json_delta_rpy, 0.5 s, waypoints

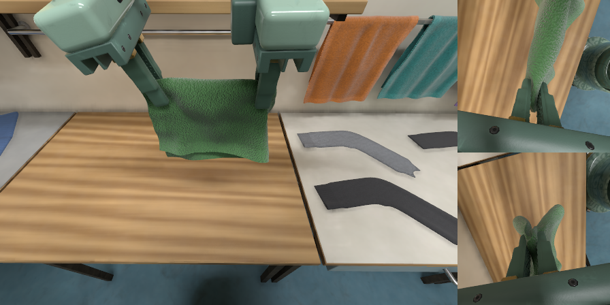R 435 -47 355, 18 0 -98, -98 -4 -18, 11. L 438 99 357, 17 -23 -96, -98 -3 -17, 10. Base. Head 0 48. Camera 204 0 490, 67 0 -74, 0 -100 0

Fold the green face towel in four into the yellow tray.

{"right": {"position": {"x": -0.7, "y": 0.2, "z": 45.5}, "rotation": {"roll": 0.1, "pitch": -0.2, "yaw": -0.3}, "grip": 0.06}, "left": {"position": {"x": -1.0, "y": -0.2, "z": 45.6}, "rotation": {"roll": 0.1, "pitch": -0.2, "yaw": -0.2}, "grip": 0.06}, "base": {"forward": 0.0, "left": -0.1, "turn_left": 0.0}}
